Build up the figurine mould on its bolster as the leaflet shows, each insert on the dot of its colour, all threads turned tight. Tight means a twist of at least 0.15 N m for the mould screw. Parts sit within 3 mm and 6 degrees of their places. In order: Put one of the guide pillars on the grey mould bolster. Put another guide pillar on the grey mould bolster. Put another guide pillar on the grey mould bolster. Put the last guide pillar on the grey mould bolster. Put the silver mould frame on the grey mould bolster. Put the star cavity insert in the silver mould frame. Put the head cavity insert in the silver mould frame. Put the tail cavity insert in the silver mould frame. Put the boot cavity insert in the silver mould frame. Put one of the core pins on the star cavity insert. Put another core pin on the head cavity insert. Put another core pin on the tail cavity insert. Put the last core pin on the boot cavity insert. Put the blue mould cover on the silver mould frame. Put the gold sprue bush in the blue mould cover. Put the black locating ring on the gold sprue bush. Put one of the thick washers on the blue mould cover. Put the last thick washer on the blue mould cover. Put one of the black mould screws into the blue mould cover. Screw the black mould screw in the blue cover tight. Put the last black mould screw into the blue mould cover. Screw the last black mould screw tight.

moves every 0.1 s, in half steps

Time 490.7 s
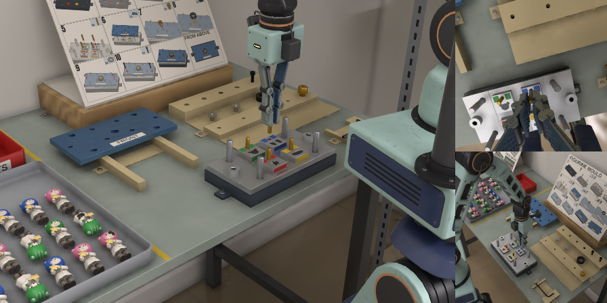C529 R525637529500600500574500568006e566494502

hold
R500508500
R500516500
R500522502
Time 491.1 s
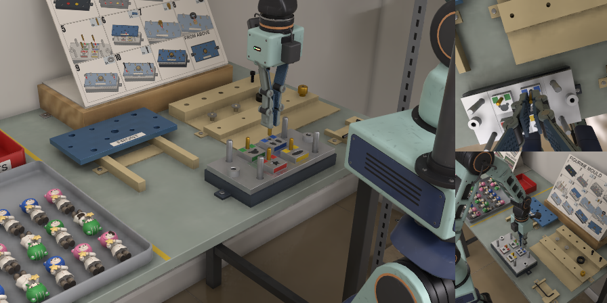C529 R525639529500600500574500568006e565495503

R500522502
R500518500
R500516500
R500514500
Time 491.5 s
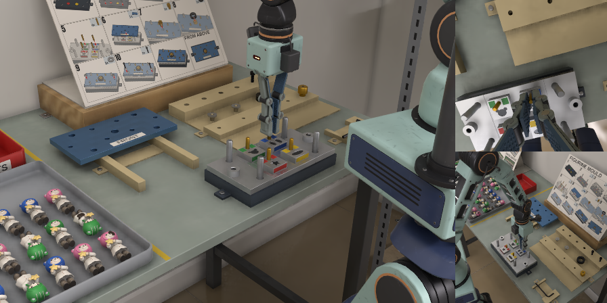C529 R525643529500600500573500568006e562497505

R500512500
R500508500
hold
hold
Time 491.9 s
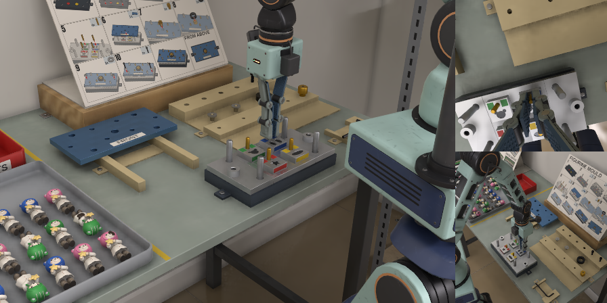C529 R525644529500600500574500568006e561498506

R500504500500498500513
hold
R500504500500500500500
hold
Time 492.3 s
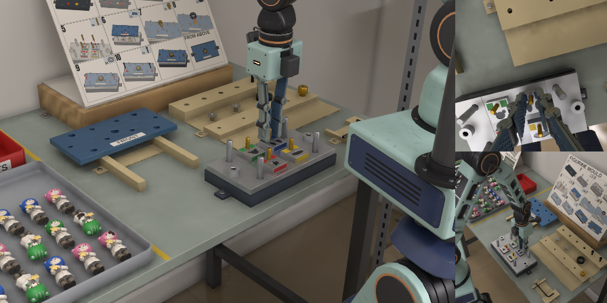C529 R525645529500600500573500568020e561498506

R500486500
R500464500
R490448501500494500540
R472440502500486500540
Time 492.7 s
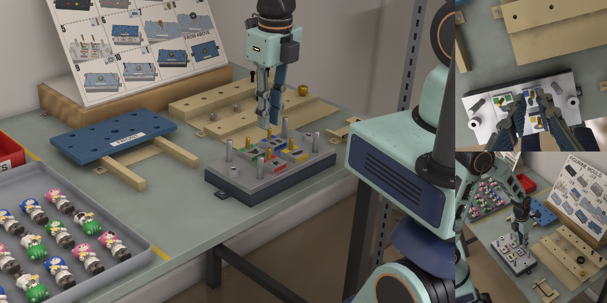C529 R524637530500600500571500570024e565495503

R444458503500474500540
R417490505500460500540
R399514505500450498540
R397520505500448498540
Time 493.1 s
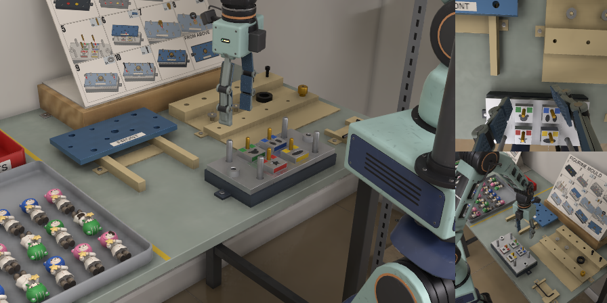C529 R505635530501600500545500589078e560498505

R399518505500450500540
R399516505500450502540
R397518505500450502530
R397518507500450502500
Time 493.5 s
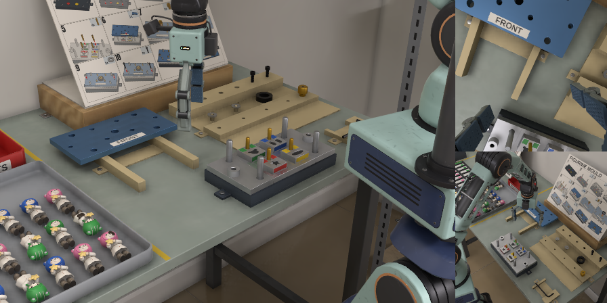C529 R483639532501600499508500600129e547509512

R399518507502450502500
R401516506502450502500
R397516503500450502500
R397518507500450502500
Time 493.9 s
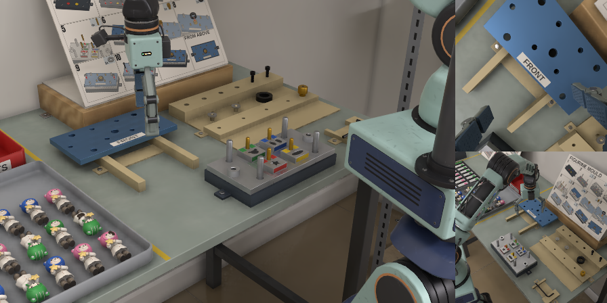C529 R461642533501600499470501595129e535525516

R401518508502450502500
R401516506502452502500
R409516504502456502500
R425518506502464504500
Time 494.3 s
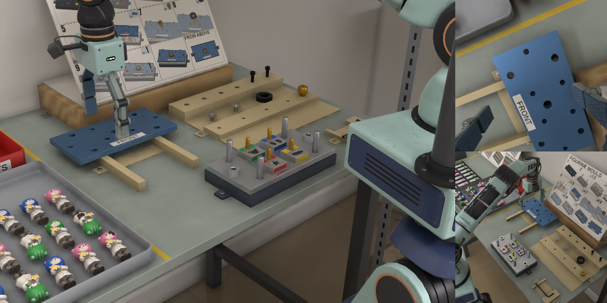C529 R443645534502600499442502581129e522545515

R448520504502474504500
R474524502502488502500
R490520501
hold
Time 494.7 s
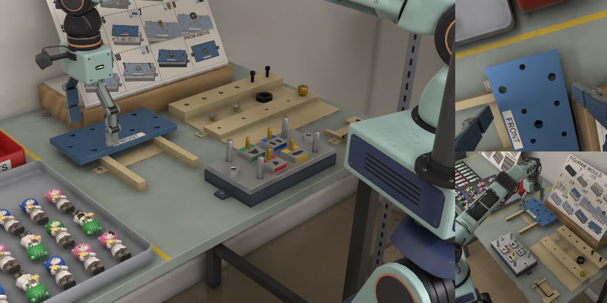C529 R435650534501600500432501574129e517557512

hold
R500500500
hold
R500508502
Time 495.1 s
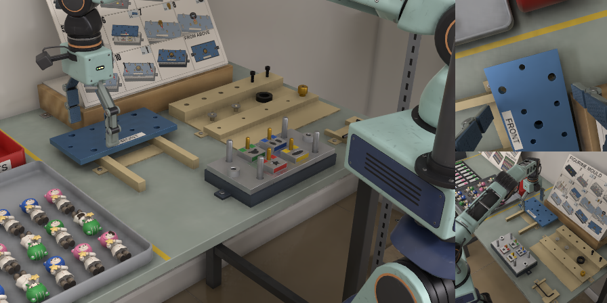C529 R435650534500600500433500574129e517556512

R502520502
R502526502
R502518502
R500508500
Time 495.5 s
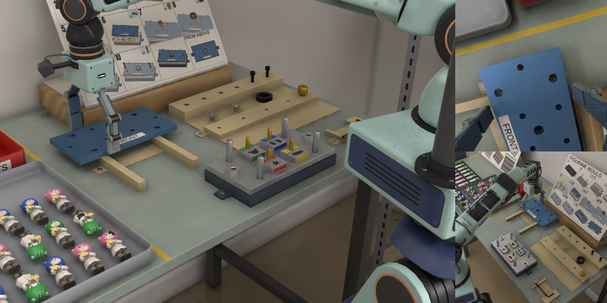C529 R436655535500600500433500574129e517559512

hold
hold
R500500500500500500460
R500500500500500500460
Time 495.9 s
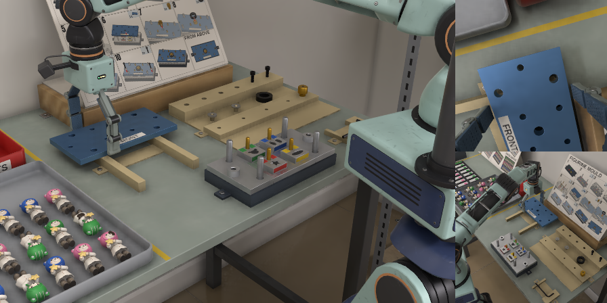C529 R436655535500600500433500574125e517559512

R500500500500500500460
R500500500500500500460
R500500500500500500490
R500500500500500500490
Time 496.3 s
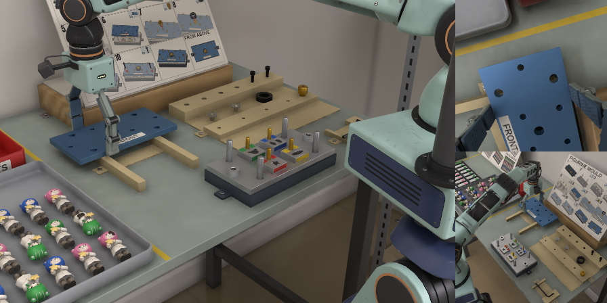C529 R436655535500600500433500574119e517559512

R500500500500500500490
hold
hold
hold
